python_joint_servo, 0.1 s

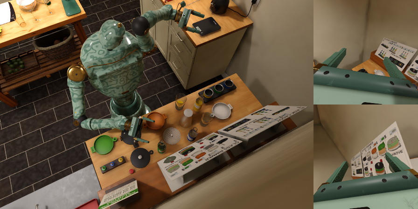R joints 48 25 -54 106 -35 -22 -68, 571 8 339, 73 62 31, 69 -63 -36, 110. L joints 163 -19 63 144 -52 -87 83, 161 546 557, 68 72 -14, 71 -69 -12, 110. Torso joints 376. Base. Camera 922 -116 1444, -40 19 -90, 44 90 0
right.servo_j([0.830, 0.434, -0.946, 1.853, -0.603, -0.387, -1.190])
right.gripper.move(0.110)
left.servo_j([2.840, -0.334, 1.099, 2.520, -0.912, -1.522, 1.451])
left.gripper.move(0.110)
torso.move(0.376)
base.move(0.000, 0.000, 0.000)

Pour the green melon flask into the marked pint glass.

right.servo_j([0.845, 0.369, -1.085, 1.786, -0.374, -0.696, -1.303])
left.servo_j([2.841, -0.333, 1.099, 2.522, -0.910, -1.523, 1.448])
